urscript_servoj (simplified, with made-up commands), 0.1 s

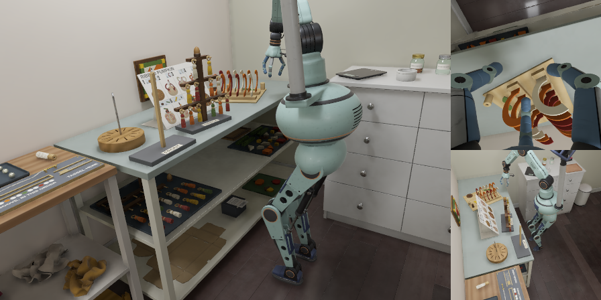R joints 53 34 101 20 40 -115, 328 -395 917, 13 5 -99, 67 73 12, 74, tips 0 -47 147, 38 22 147, -38 22 147. Torso joints 288. Base. Camera -549 1276 1283, 55 -74 -40, -82 -57 -7
servoj([0.9167, 0.5954, 1.7645, 0.3566, 0.6969, -2.0052])
rq_move(122)
set_thumb([0.000, -0.047, 0.147])
set_index([0.038, 0.022, 0.147])
set_middle([-0.038, 0.022, 0.147])
set_torso([0.288])
set_base([0.000, 0.000, 0.0000])

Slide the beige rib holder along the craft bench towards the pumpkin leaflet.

servoj([0.9639, 0.6770, 1.6718, 0.3932, 0.7166, -1.9264])
rq_move(175)
set_thumb([0.000, -0.033, 0.144])
set_index([0.018, 0.010, 0.141])
set_middle([-0.018, 0.010, 0.141])
